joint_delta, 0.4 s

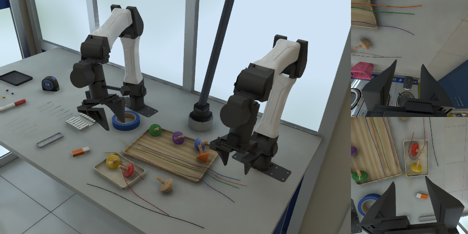R joints 20 2 102 63 76 103, 353 -104 146, 11 30 -95, 98 12 16, 75. L joints -2 -18 114 66 91 1, 280 310 146, 31 3 -95, -6 100 1, 61. Camera 933 603 750, -66 -52 -54, -63 78 2

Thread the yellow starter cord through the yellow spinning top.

R495472498530500495500
